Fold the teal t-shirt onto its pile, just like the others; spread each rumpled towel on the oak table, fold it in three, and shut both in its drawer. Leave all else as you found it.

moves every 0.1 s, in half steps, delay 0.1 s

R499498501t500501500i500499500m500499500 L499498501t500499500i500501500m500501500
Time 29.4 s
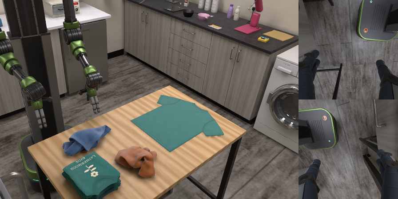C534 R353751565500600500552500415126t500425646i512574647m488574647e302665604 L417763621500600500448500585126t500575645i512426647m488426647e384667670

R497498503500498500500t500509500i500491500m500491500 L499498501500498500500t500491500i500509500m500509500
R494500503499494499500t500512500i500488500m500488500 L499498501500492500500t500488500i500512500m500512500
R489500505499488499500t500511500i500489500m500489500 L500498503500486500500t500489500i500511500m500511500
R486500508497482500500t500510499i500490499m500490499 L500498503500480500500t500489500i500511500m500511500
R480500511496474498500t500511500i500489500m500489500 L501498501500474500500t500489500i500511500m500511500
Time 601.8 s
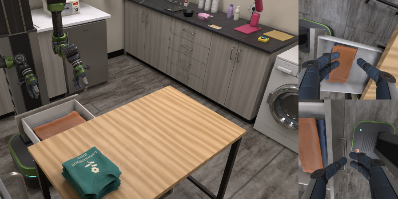C534 R325754626511599491423514562005t500488645i512511646m488511647e231693600 L403732622505600494578492437039t500528645i512473647m488473646e348703709

R485556535498496497500 L507480539
R488560528496496498500 L506480540496498498500
R490562521496496498500 L506480540498496497500
R496562515497496495500 L506482540
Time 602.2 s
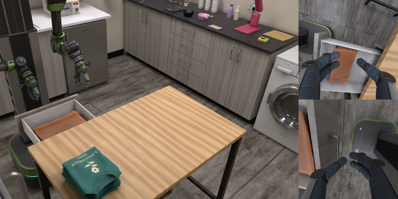C534 R323763632513599489422517560005t500488645i512511646m488511647e237694594 L404729628506600492578491438039t500528645i512473647m488473646e345702713

R500560510497496495500 L506482540499496498500
R503556505497498495500 L506482540497498499500
R506552501497500495500 L506482540496498498500
R507546500 L506484537
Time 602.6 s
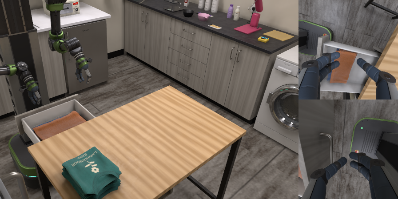C534 R323772633515598487421520558005t500488645i512511646m488511647e241695594 L405726634507599492579489440039t500528645i512473647m488473646e341701717

R509542499498500497500 L506486533499498498500
R508536497498500497500 L505486528499498498500
R508530497498500497500 L504488527499498498500
R505524497498500497500 L503492522
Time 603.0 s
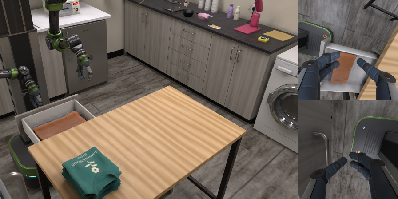C534 R324779633517597486422523558005t500488645i512511646m488511647e244696596 L406723640508599490580487441039t500528645i512473647m488473646e336699719

R503518498 L504494517
R503512498 L502496511
hold
L499498503
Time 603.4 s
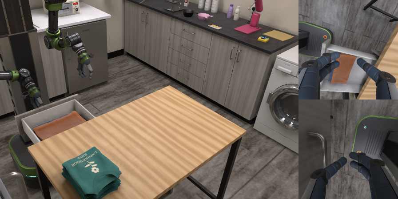C534 R325783632519597485422524558005t500488645i512511646m488511647e244697597 L406722642509599490580487441039t500528645i512473647m488473646e334699719

hold
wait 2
R502500499499500498500t500504500i500496500m500496500
R505502497t500505500i500495500m500495500
R509506492496502498500t500505500m500495500
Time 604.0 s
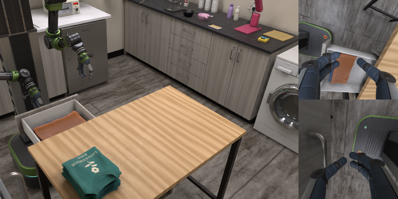C534 R325783632519597485422524558005t500489646i512511647m488511647e244697597 L406722643509599490580487441039t500528645i512473647m488473646e334699719

R512508489496502498500t500502500m500498500
R516510484495504496500t500508496i500494497m500493497
R519510482494504495500t500518490i500486493m500485493
R521506478494504495500t500527483i500479489m500478488
